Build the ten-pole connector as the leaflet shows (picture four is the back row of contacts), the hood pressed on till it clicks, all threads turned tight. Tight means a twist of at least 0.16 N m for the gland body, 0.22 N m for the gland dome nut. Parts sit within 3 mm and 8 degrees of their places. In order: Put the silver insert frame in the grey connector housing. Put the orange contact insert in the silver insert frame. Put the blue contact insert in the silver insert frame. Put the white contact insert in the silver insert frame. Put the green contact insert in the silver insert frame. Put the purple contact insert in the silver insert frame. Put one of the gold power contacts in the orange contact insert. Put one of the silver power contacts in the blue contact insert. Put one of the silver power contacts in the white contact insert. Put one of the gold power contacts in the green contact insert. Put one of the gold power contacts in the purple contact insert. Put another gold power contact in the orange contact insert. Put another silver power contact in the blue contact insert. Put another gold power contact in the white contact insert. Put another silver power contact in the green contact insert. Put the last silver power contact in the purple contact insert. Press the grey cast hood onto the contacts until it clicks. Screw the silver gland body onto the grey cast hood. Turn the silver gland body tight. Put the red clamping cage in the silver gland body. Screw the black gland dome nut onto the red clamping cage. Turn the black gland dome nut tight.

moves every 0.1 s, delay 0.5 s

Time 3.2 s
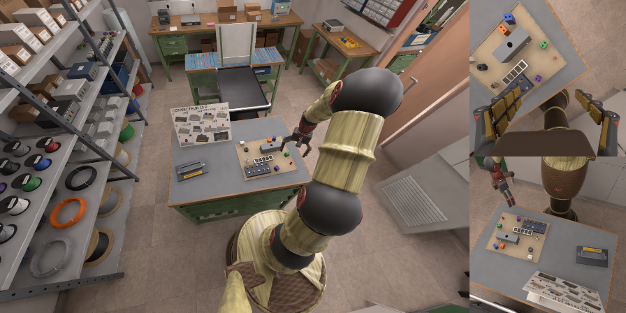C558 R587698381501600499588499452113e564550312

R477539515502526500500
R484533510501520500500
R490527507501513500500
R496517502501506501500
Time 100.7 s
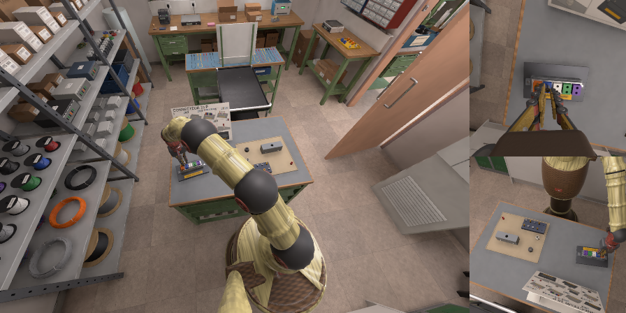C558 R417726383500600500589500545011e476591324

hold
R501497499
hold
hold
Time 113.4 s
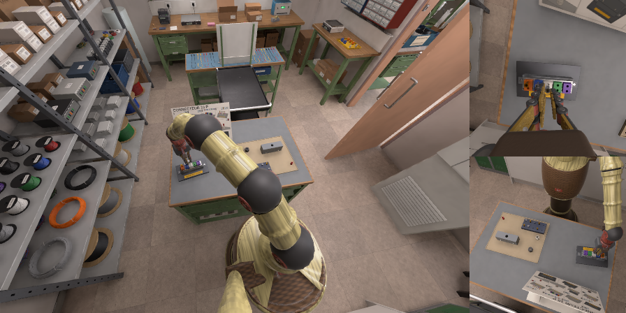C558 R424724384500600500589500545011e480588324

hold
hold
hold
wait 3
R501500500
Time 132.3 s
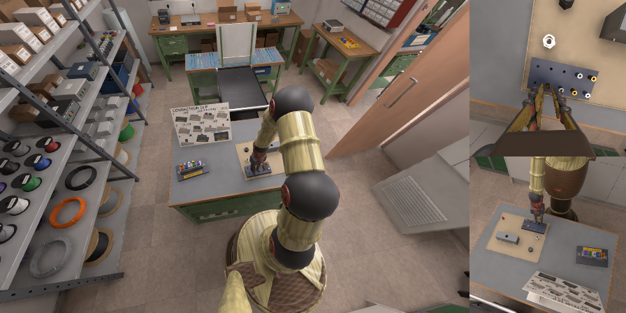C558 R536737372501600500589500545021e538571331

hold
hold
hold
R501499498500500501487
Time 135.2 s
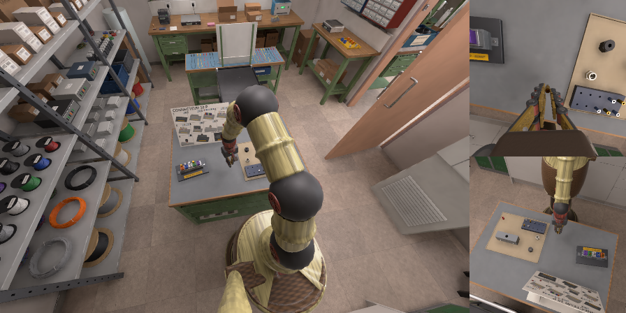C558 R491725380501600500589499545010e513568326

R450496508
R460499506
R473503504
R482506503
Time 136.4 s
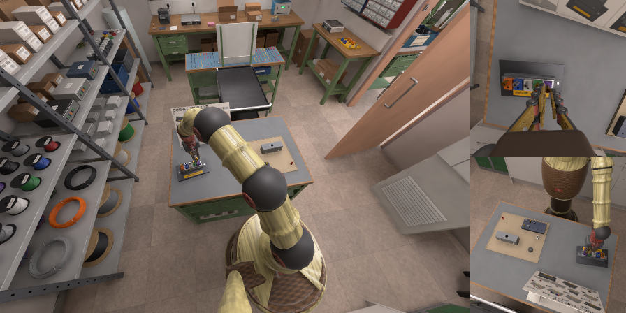C558 R437724389501600500589499545010e486585327

hold
hold
hold
R502497499
hold
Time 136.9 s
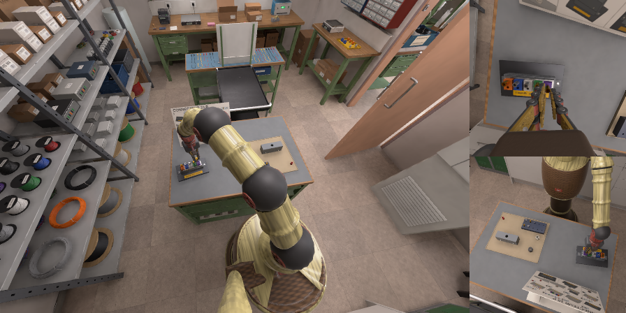C558 R437724389500600500589500545010e486585327

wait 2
R501500499
R501502498
R501503498
R502503499
R502503499
R502503499
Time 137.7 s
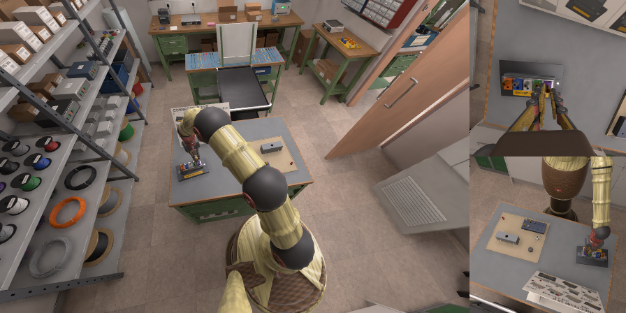C558 R437724389500600500589500545010e486584327

hold
hold
R501498499
hold
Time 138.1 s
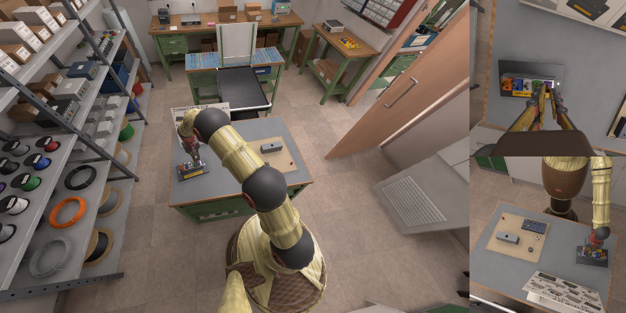C558 R437726389500600500589500545010e486585328

R501499499
R501503499
R502506499
R502508499
R501506499500500500510
R501502499500500500505
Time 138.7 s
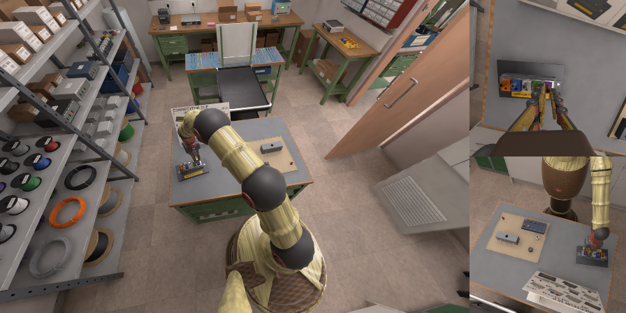C558 R437727389500600500589500545010e486586328

hold
hold
hold
hold
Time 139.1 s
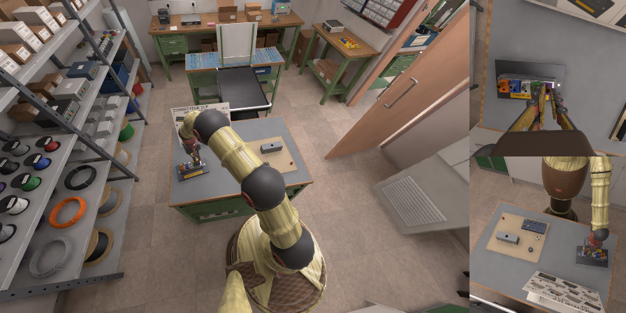C558 R437730389500600500589500545010e485588329

hold
hold
hold
R503493499
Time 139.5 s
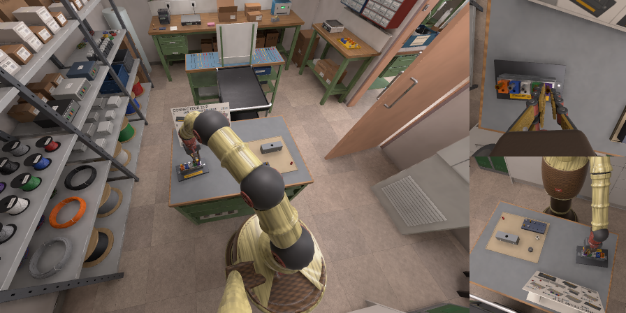C558 R437731389501600500589499545014e485589329

R506487499
R517483498
R530484496500500501505
R548491494
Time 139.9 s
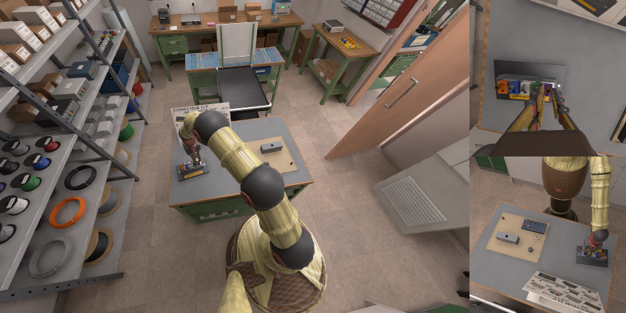C558 R437731389501600500589499545016e485589329

R562497493500500500500
R570503492
R571503492
R571503492
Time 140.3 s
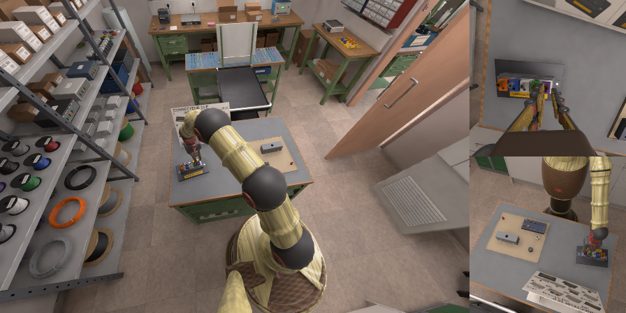C558 R440727389501600500589499545016e487585328

R571503491
R571503491
R571503492
R571503492
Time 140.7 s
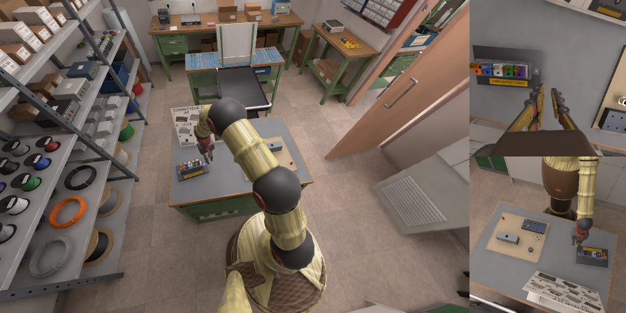C558 R462726386500600500589500545016e499577328

R571504492
R572504492
R571503493
R568503493
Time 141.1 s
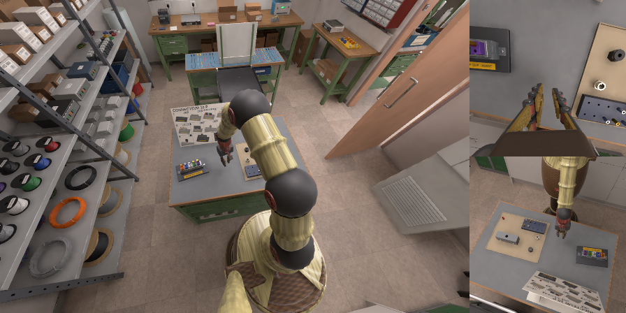C558 R490728383499600500589500545021e513571329

R563504492
R554504495500500499500
R544505495
R531508496
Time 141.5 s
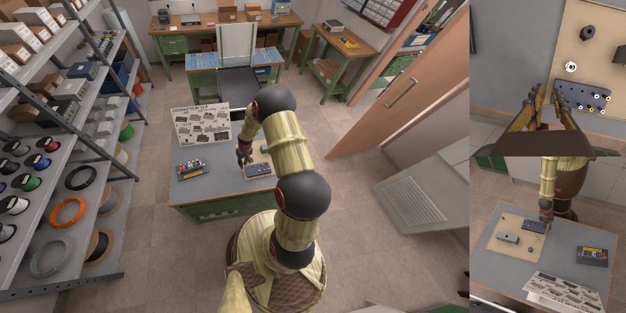C558 R519730379499600500589500545021e529569330

R520510497
R510508499
R503504500
hold
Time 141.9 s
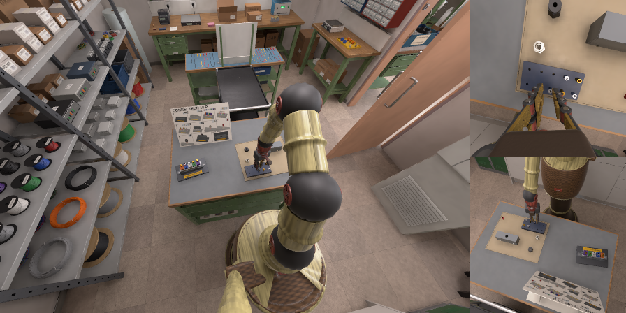C558 R543732377499600500589501545021e544569330

hold
R500498499
hold
hold
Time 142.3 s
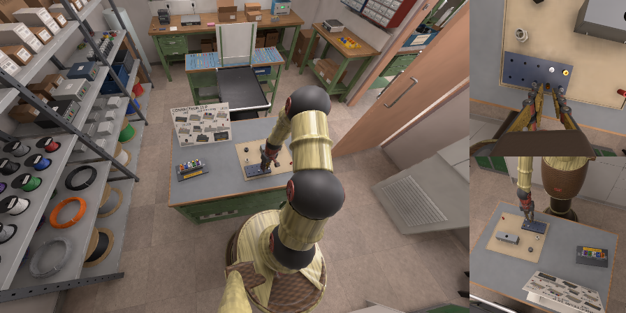C558 R553736375500600500589500545021e550572332

hold
R499499499
hold
R499499499
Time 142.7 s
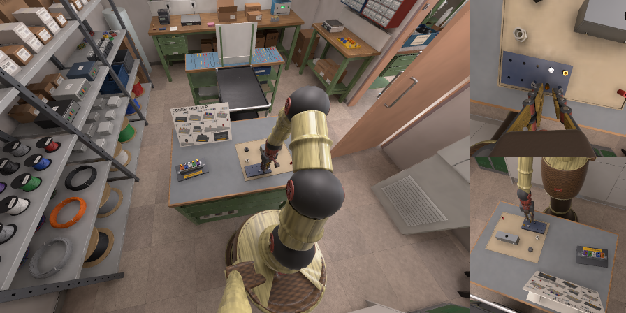C558 R553737376500600500589500545021e550572332

hold
hold
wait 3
R500501499
R500504498
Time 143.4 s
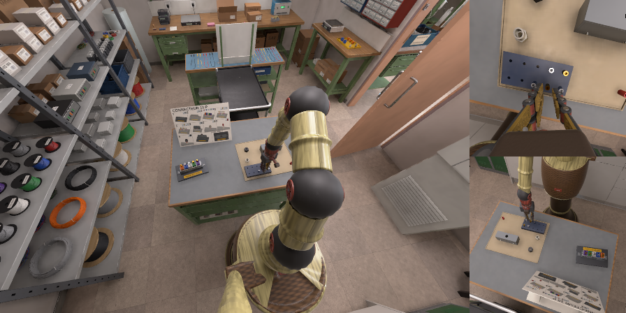C558 R553737376500600500589500545021e549573332

R500506498
R500505499500500500487
R500505499
R500505498
R500503498
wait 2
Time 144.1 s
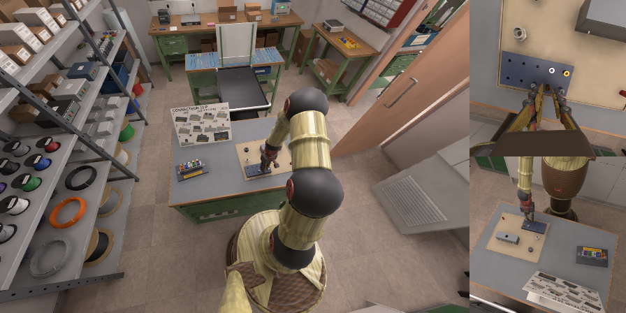C558 R553739376500600500589500545021e550574334

R500499499500500500494
R500499499500500500494
R500498499501500500495
hold
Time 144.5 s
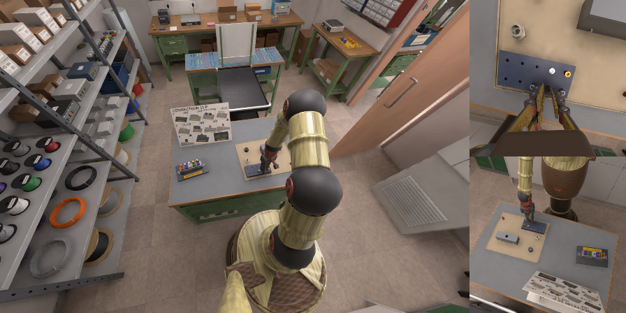C558 R553741375500600500589500545012e550576335

R500499499500500500500
R500499499
hold
hold
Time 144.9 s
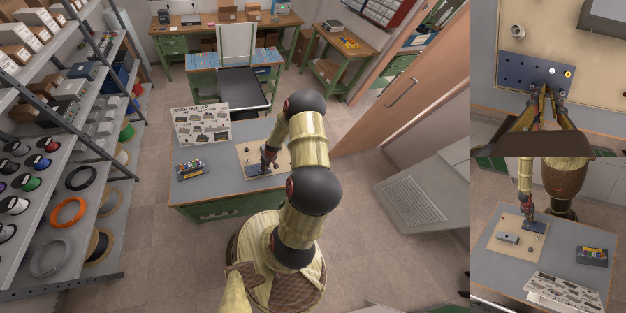C558 R553741375500600500589500545011e550576335

hold
hold
R500491499
R499483499
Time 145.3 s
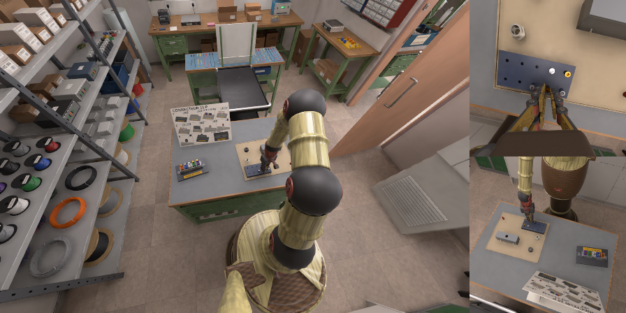C558 R553741375500600500589500545011e550576335

R498474499
R495471499
R484473499
R469480499
R451488498
R438492499
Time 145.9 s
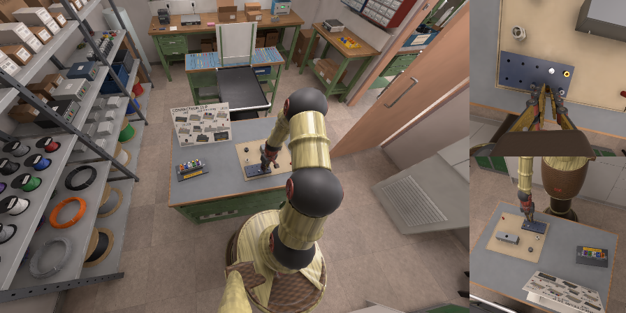C558 R553739375500600500589500545011e549573333

R431495498
R429495499
R429495498
R430495498
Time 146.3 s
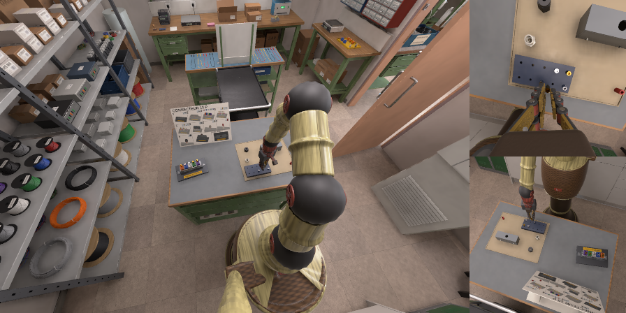C558 R546729376501600500589499545011e544566328

R430495498
R430495499
R430495499
R430495499
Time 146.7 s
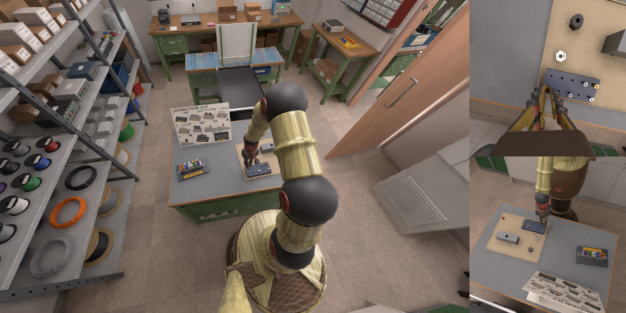C558 R520727376502600500589499545011e529565326

R430495499
R430494499
R430494499
R430494499
